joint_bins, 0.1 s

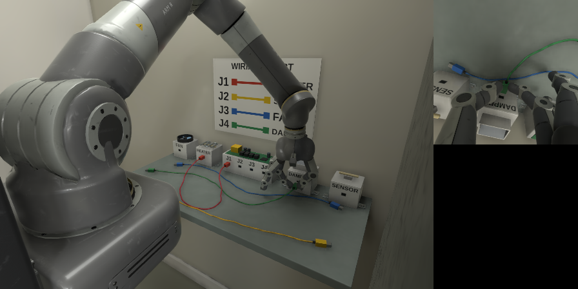R joints -12 51 -36 101 -118 -41 39, 641 -159 57, 16 -4 -99, -14 99 -6, 9, tips 0 -18 175, 30 95 176, 0 14 177, -30 95 176. Torso joints 874. Base. Camera -107 -310 467, 81 48 -35, 50 -87 -2

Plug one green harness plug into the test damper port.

128 129 128 126 128 127 129 1 128 128 128 128 128 128 128 128 128 128 128 128 128 128 128 128
